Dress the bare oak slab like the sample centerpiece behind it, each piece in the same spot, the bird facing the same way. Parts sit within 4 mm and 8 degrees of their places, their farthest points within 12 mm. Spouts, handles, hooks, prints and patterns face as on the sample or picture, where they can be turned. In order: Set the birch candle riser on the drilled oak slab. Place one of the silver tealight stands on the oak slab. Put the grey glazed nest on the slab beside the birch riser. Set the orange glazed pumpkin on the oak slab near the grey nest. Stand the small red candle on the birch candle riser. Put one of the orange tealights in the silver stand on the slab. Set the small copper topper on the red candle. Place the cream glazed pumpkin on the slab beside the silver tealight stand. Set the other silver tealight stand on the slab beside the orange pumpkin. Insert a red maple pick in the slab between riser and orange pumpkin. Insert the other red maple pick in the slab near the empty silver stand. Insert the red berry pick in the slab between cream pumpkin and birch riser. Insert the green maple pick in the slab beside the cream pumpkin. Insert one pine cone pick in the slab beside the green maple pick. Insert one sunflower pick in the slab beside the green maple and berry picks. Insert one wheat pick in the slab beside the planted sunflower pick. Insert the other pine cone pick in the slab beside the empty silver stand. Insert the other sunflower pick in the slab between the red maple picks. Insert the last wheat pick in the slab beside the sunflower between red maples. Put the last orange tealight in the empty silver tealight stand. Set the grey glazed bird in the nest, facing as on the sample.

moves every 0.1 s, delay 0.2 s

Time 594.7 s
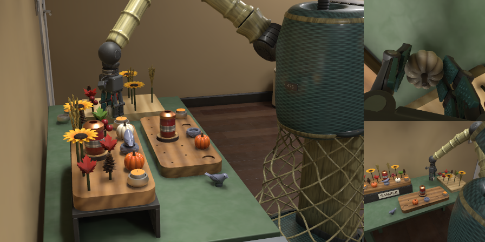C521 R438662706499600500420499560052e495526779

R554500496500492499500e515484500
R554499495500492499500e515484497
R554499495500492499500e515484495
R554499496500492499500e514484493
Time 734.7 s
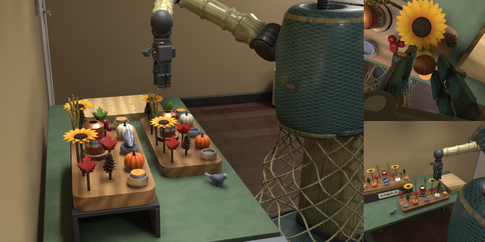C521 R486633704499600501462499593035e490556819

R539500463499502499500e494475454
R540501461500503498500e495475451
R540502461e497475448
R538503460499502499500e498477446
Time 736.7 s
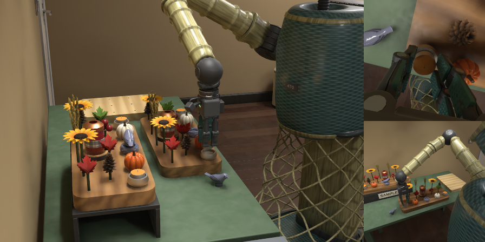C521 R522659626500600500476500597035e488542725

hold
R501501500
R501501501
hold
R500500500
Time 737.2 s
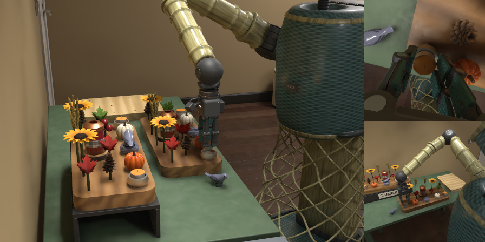C521 R522659626500600500476500597035e488542725

hold
hold
R501504500
R502510501
R502512501
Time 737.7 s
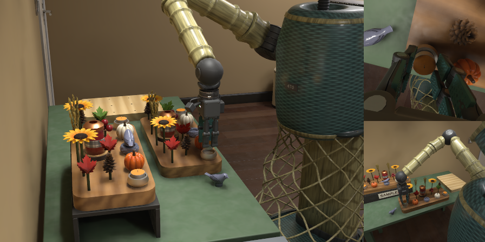C521 R522660626500600500476500597035e488543724

R501510501
R501509501e497506498
R501508500
R500506500
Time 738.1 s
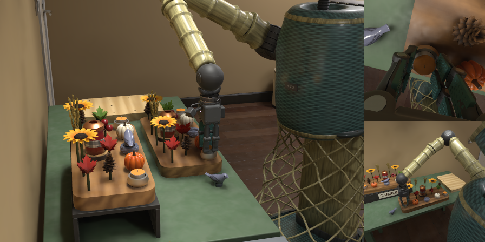C521 R523664627500600500476500597035e488545723

hold
hold
R500503500500501500514
hold
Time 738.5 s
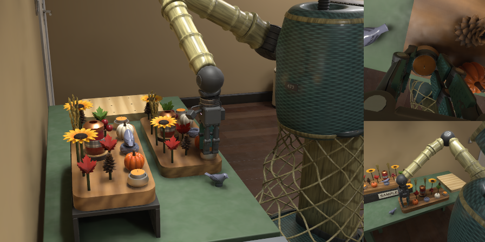C521 R523665627500600500476500597035e488545722

R500501500
hold
R500497500500500500503
R501487498500501500500
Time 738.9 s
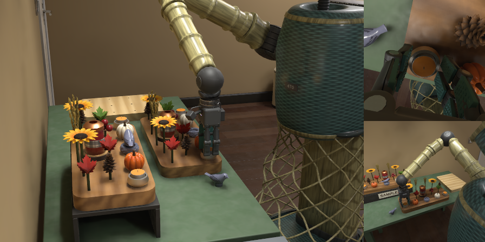C521 R523666627500600500477500597049e488545722

R502479495500504500500
R503483488500510500500e506493495
R504493481500516500500e507497485
R504500478500518500500e510497479
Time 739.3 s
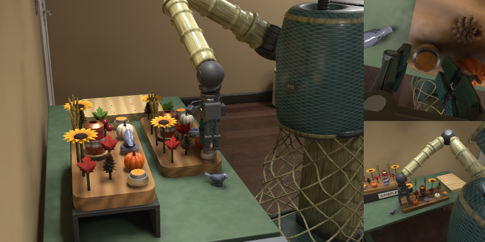C521 R524660624500600500485500599052e490542722

R505501479500519500500e512496478
R506502480500519500500e512497479
R505503480500518500500e512498479
R504505479500518500500e512499479
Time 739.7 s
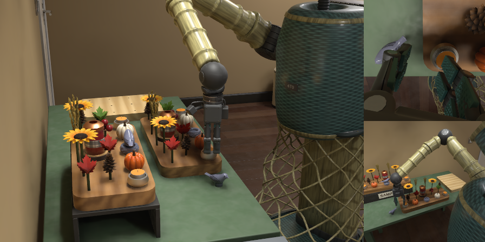C521 R526660615500600500513500599052e495541712

R504504479500518500500e512499479
R505504480499518500500e512499480
R505504480499519501500e512499480
R505504480500519501500
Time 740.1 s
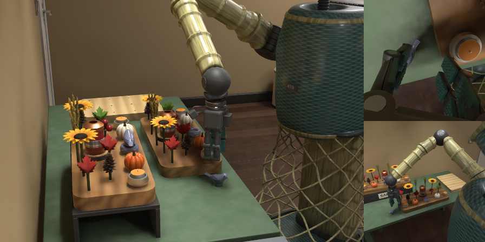C521 R528662606501600500540500592052e500540703

R505504481500517500500
R504508486500512500500
R502511491499507500500
R501508496499503500500
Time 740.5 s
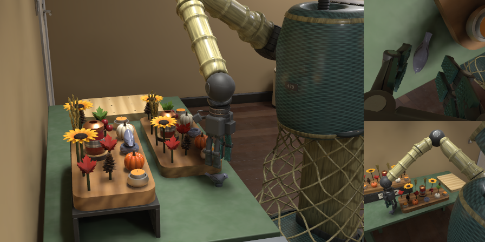C521 R530665598500600501561499579052e505541694

hold
hold
hold
R499502500
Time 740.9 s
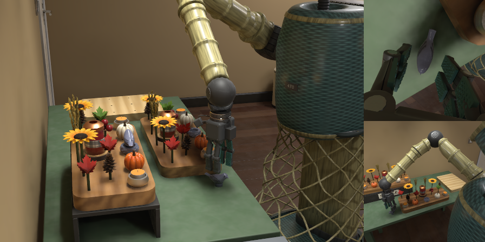C521 R530667597500600500564500577052e506541693

R499511501500499500500e496508498
R499521502500498500500e495513495
R499526501e497514492
R500523500e499512491
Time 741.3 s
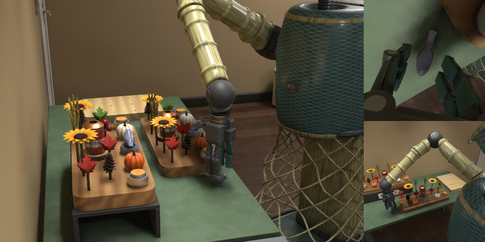C521 R529671597500600500562500578052e505545692

R501515500e500507494
R500507501e500503497
R500502501e500501499
hold
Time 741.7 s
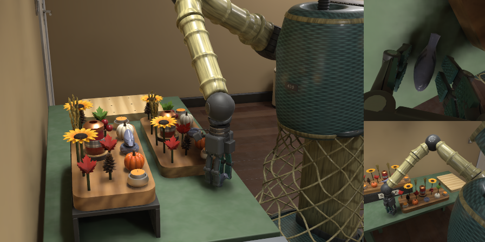C521 R529679597500600500562500578052e505548689

hold
R500499500500500500473
hold
hold
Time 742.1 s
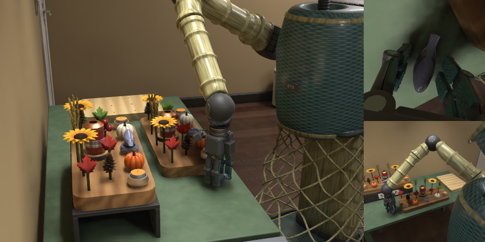C521 R529679597500600500562500578049e505548689

hold
hold
R500500500500500500494
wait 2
R500487500
R500474501500498500500e501487510
R502469507500492500500e497486517
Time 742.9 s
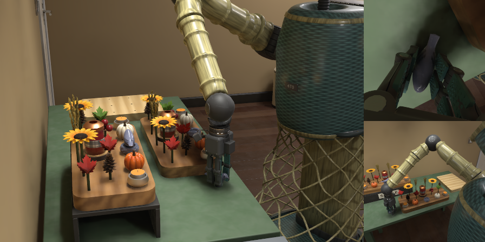C521 R529678597500600500562500578030e505547690

R504473514500487500500e493488521
R503478518500483500500e492490522
R504483519501482500500e491493521
R504486519501482500500e491495520
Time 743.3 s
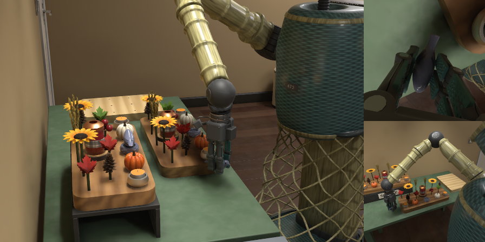C521 R530666601500600499550501586030e502541699

R504487518500481500500e491496520
R504486519500481499500e491496520
R504486519501482499500e491496520
R504487519501482500500e491498520
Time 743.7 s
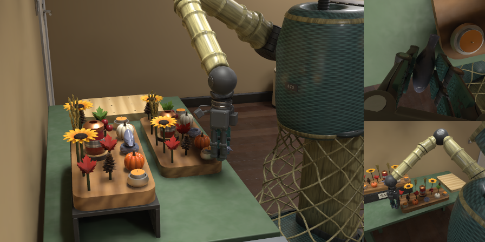C521 R532660610500600499523501597030e499538708

R503488519500481500500e491498521
R502489520500481500500e491499521
R501490520500482500500e491500521
R499493521501482500500e490502521
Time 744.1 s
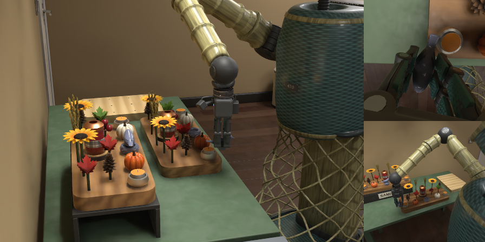C521 R533654619500600500495500600030e494537717

R498495521501482500500e490503522
R497497522500481500500e490504522
R497498523500481500500e489505523
R496499523501482499500
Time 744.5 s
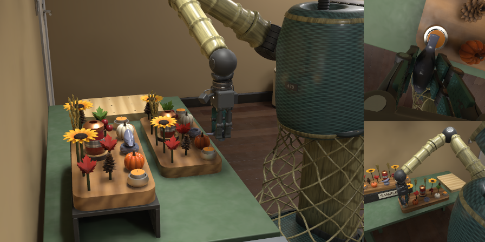C521 R532651628500600500467500595030e490538727

R495500523501482499500
R495500522500482500500
R496499523500482500500e491507524
R496499523501481500500e490509525
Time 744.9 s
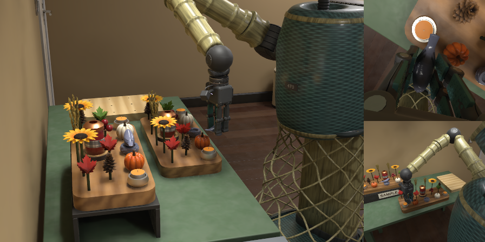C521 R530651638500600500442500581030e486541738

R495500523501481500500e492508525
R495500523500482500500e493507525
R495500523500482500500e493507526
R495500523500481500500e494508525
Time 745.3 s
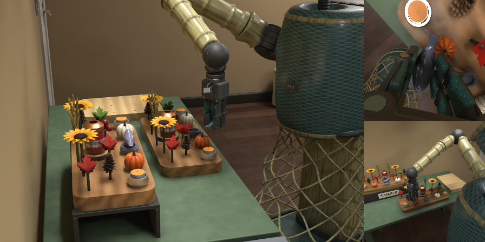C521 R528651648500600500421500562030e482544749

R495500523501481500500e494508526
R495500522501482500500e495508525
R495500521500482500500e496509525
R493501520500482500500e496510525
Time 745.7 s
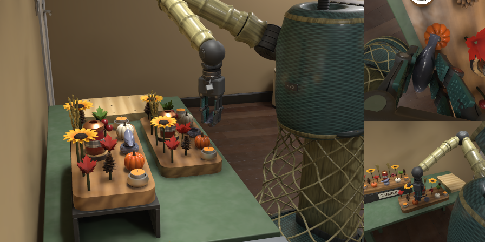C521 R526651659500600500407500537030e479548761

R491502519500482500500e496510524
R487505516500481500500e496512522
R484506513501481500500e496513519
R482508510501482500500e496514517
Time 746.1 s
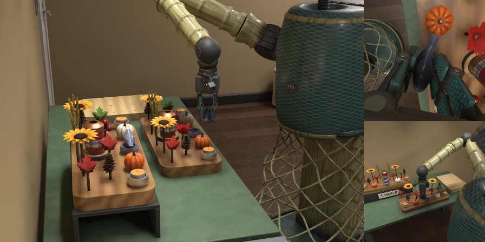C521 R522652667500600499400500509030e477553772

R482509508500483501500e496513516
R486512507500487501500
R491513504500491500500
R496509501
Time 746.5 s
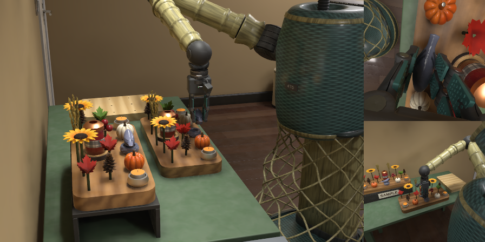C521 R514656672500600500402500483030e475559778

hold
hold
hold
R499503505
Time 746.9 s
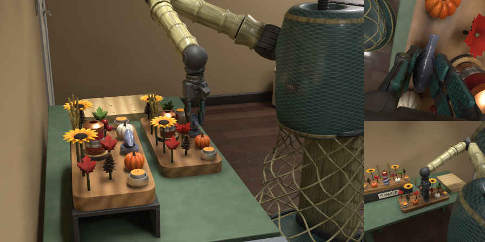C521 R512659672500600500403500477030e475560779

R498507509
R498508509500499500500
R499507505
R500507501
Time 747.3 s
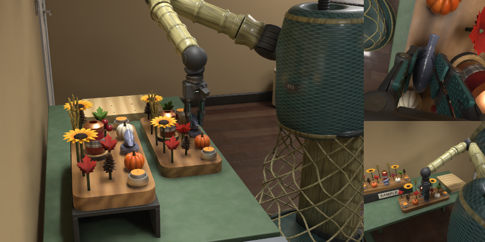C521 R512661675500600500403500477030e475561781

R501507500
R501507500
R500506500e497506501
R500503500
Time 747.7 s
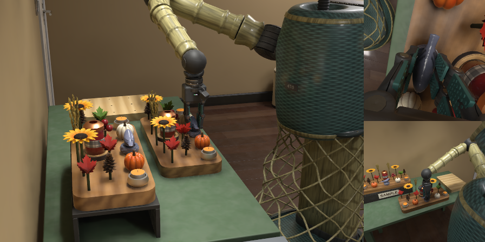C521 R511664676500600500403500476030e474563781

hold
hold
R500502500500500500514
hold
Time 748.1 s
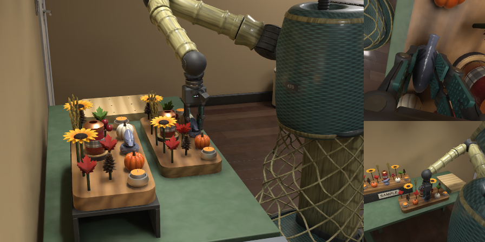C521 R511665676500600500403500476030e474564781

hold
hold
R501493500
R501482500
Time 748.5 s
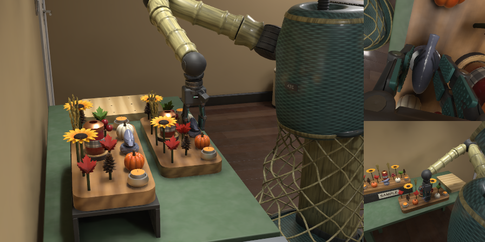C521 R511666676500600500403500476044e474564781

R502470502500500500511
R506460505e509485516
R512455511500500500522e511485521
R517456517e512485523
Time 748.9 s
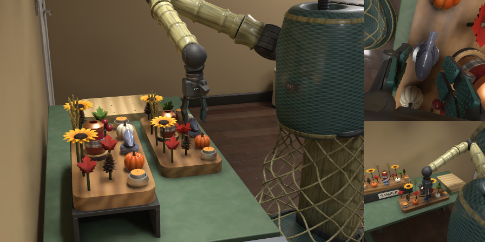C521 R513654677500600500403500476055e477559785

R520457519500500500527e513485524
R521458520e514486524
R521459520501500500519e514487523
R520460520e514488522
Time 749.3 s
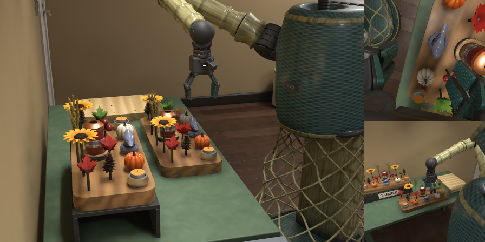C521 R521634685500600499403499476094e482552797

R517465517501500499509e512490519
R513473513e509493514
R508484507e505496507
R504494502
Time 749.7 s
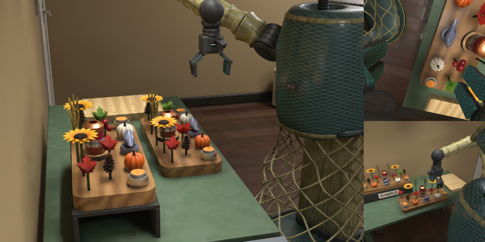C521 R528619693500600499403500476112e488548805

R501499500
hold
hold
hold
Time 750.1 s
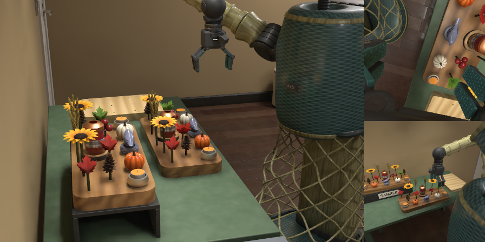C521 R529618694500600500403500476112e488548806

hold
hold
hold
hold
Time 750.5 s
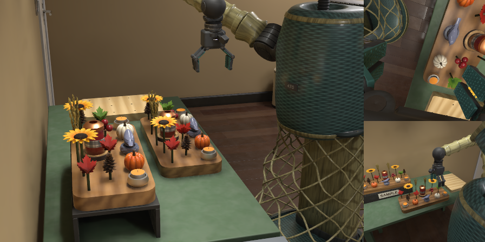C521 R529618694500600500403500476112e488548806

hold
hold
hold
hold
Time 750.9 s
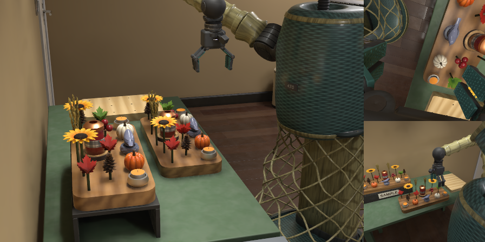C521 R529618694500600500403500476112e488548806

done
